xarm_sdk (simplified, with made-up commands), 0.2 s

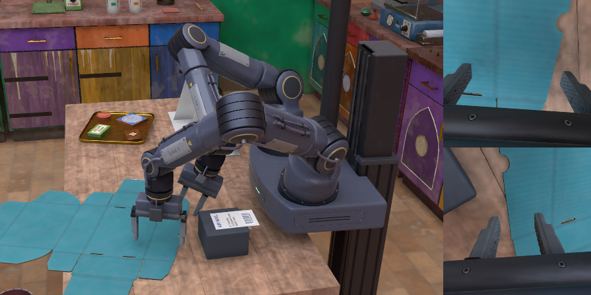R 378 79 53, 36 -10 -93, 90 -24 37, 42. L 464 188 33, 3 -1 -100, -97 26 -3, 110. Base. Camera 525 1492 923, -15 -89 -44, -99 15 2
right.set_servo_cartesian([378.3, 79.5, 52.8, 158.0, 0.2, 74.8])
right.set_gripper_position(321)
left.set_servo_cartesian([464.2, 188.1, 33.2, -178.3, 0.0, -105.0])
left.set_gripper_position(850)
base.move(0.0, 0.0, 0.0)

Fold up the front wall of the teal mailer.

right.set_servo_cartesian([380.3, 78.4, 50.1, 158.1, 0.1, 74.8])
left.set_servo_cartesian([464.3, 186.8, 19.3, -178.4, -0.1, -105.5])
left.set_gripper_position(819)
base.move(-0.1, 0.1, 0.0)
